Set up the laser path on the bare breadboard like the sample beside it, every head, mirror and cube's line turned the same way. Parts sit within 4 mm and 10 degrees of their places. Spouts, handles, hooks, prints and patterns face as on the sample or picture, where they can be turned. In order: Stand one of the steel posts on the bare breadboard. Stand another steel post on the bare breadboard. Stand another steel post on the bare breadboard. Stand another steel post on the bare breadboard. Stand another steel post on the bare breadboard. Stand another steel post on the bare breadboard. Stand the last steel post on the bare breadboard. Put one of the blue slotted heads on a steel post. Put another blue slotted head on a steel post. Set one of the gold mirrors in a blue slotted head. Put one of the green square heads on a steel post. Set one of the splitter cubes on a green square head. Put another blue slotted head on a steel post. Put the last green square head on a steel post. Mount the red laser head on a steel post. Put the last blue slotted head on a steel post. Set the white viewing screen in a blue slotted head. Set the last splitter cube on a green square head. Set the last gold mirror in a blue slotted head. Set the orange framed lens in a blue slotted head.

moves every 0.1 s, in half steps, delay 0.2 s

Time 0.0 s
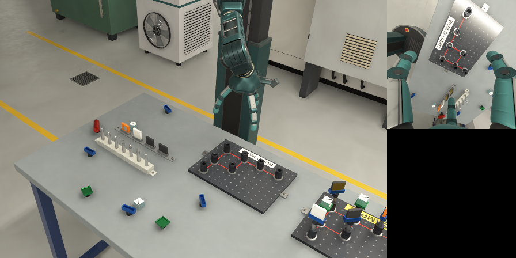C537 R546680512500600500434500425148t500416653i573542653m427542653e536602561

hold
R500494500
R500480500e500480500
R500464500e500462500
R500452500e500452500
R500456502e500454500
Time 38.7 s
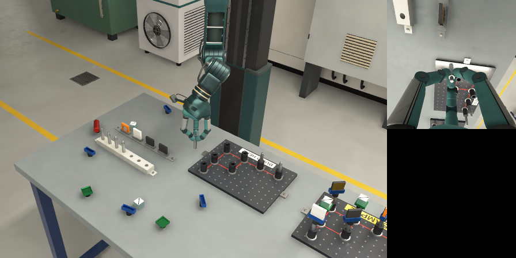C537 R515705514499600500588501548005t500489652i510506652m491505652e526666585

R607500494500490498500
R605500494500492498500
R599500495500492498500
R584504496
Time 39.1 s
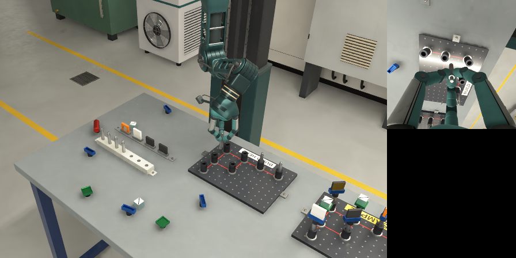C537 R537705513499600499585501553005t500489652i510506652m491505652e526666580

R566508497500496498500
R544512496500496498500
R525512499t500519489i475486480m525485481
R510510500t500515492i479488485m520488486
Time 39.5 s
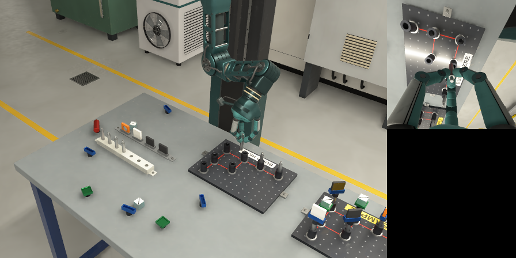C537 R551707512499600499583501556005t500489652i510506652m491505652e529666575

Rm520488486
R500500500m520487485
Rm520487485
hold
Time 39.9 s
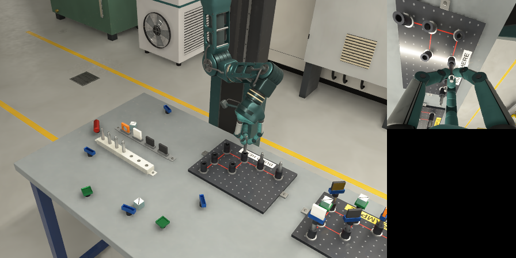C537 R553708512500600499582500557006t500488652i510506652m491505652e529666575

R500502498502500500500
R500506498506500501500
R500510498
R500510498
R500510498
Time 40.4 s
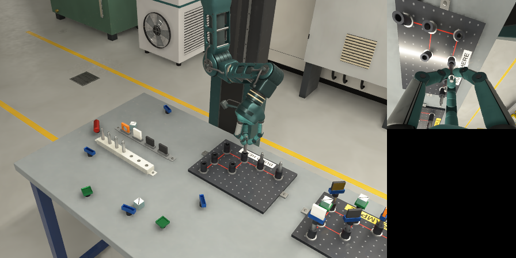C537 R553709512499600502582499557006t500488652i510506652m491505652e530666573

R500512500
R500512502
R500512502
R500512500
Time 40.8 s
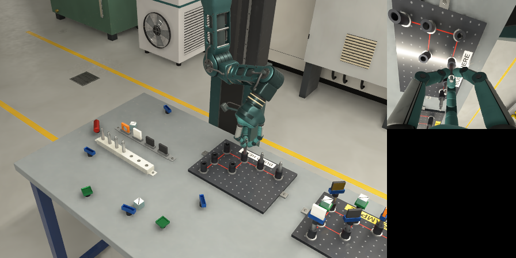C537 R553712512499600502582499557006t500488652i510506652m491505652e530666574

R500512500
R500510500
R500510500
R500512500m520487486
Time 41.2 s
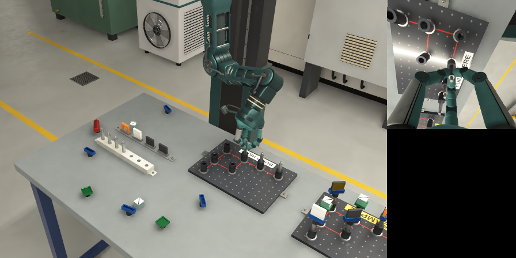C537 R553714512499600502582499557006t500488652i510506652m491505652e530666574

R500512500
R500510500
R500510500m520487486
R500510500m520487486
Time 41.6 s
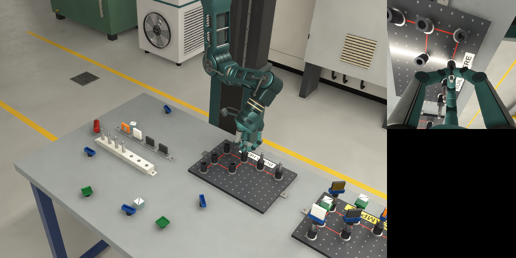C537 R553716512499600502582499557006t500488652i510506652m491505652e530666574

R500506500m520487486
R500500500t500518490i476487482m523485483
Rt500519489i475486481m524485482
Rm524485482
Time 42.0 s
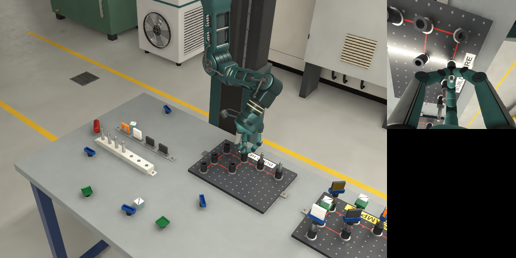C537 R553718512499600502582499557006t500488652i510506652m491505652e530666574

Rm524485482
Rm524485482
Rm524485482
Rt500514492i481489487m518488487
Rt500505497i493496496m507496496
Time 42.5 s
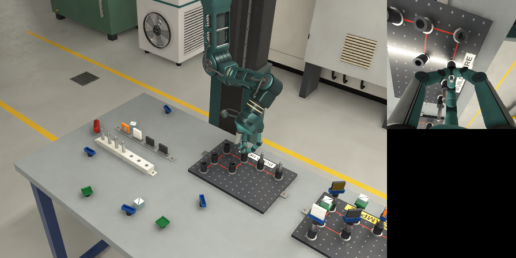C537 R553718512499600502582499557006t500488652i510506652m491505652e530666574

R500498500t500499500i501500500m499500500
R500496500t500499500
R500494500t500498500i501501500m499501500
R500484500i501501499m499501499
R498470500t500495499i505503499m494503499
R496452499t500493500i506504500m493504500
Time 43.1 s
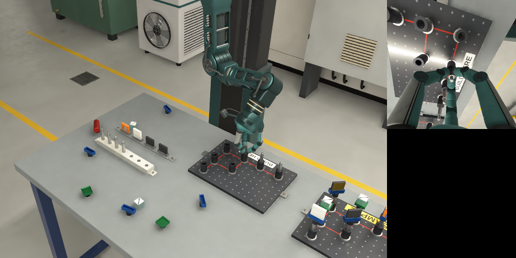C537 R553717512499600502582499557011t500486652i512507653m489506653e530666574

R492442500
R473454503500502500500t500497501
R446474506500504500500
R417490508500506500500
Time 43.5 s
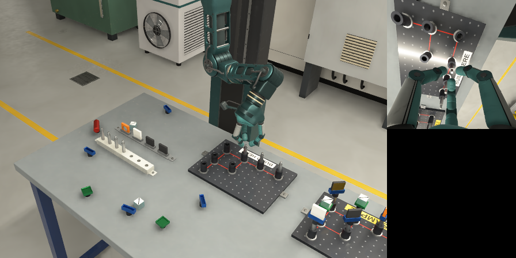C537 R552706512500600502582499557025t500479652i518510652m483510652e530666574

R398498511500508500500
R390502511500508500500
R388502511500508502500
R388502511500508502500
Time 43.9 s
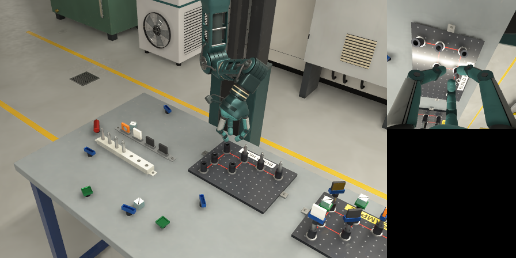C537 R534704514500600502585499552026t500479653i518511653m482510652e525666582

R388502511500508502500
R388502511498508502500
R388502511498508502500
R386504510500508502500
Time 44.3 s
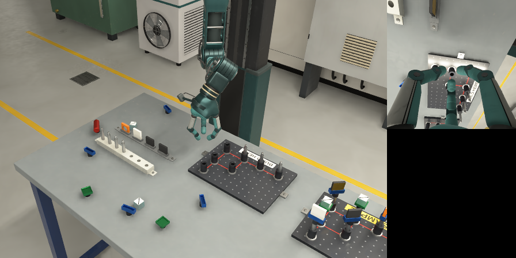C537 R510705516501600502588499547026t500479653i518511653m482510653e527666587

R386504510500508502500
R386502508500508502500
R388502509500508502500
R386502508499508504500
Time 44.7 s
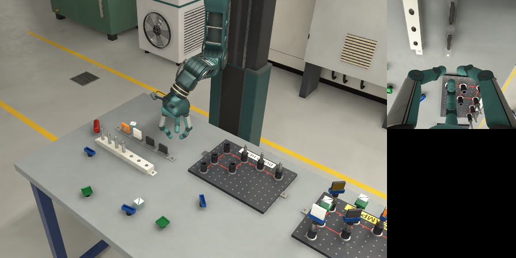C537 R487705518501600501591499542026t500479653i518511653m482510653e527666582

R388502509499508504500
R394502510500508502500
R402502509500508500500
R417504508498508502500
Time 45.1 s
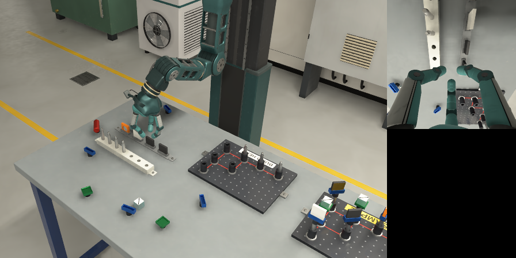C537 R463706520500600501593500537026t500479653i518511653m482510653e520666573

R434510505
R458526504500502502500
R477540502
R492550500
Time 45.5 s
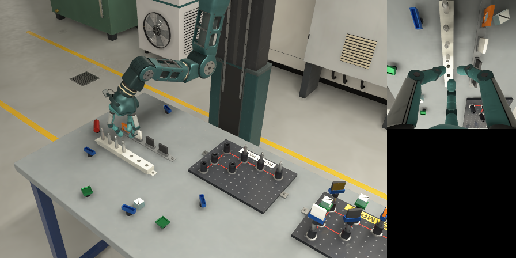C537 R447708521500600500595500533026t500479653i518511653m482510653e513664568

R498550500
R502540500500502500500
R502526500
R500512500
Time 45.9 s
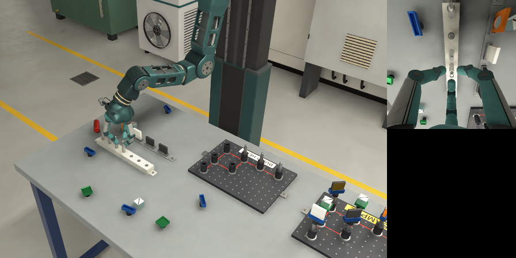C537 R445718521500600500595500532026t500479653i518511653m482510653e513664568

hold
hold
Rt500503500i497499500m502499500
Rt500506500i496497500m504497500
hold
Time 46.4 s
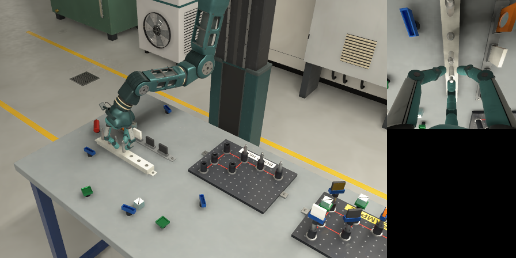C537 R445720521500600500595500532025t500479653i518510653m482510653e513664568

Rt500506500i495497500m505497500
Rt500505500i495497500m505497500
Rt500505500i495497500m505497500
Rt500506500i495497500m505497500
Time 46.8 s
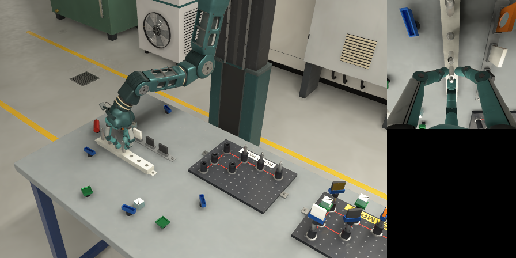C537 R445720521500600500595500532012t500487653i513507653m487507653e513664569

Rt500505498i494497497m506496497
Rt500513492i483490488m517490488
Rt500521485i473484478m527484478
R500498500t500524484i471483476m529483476
R500484500t500523485m528484477
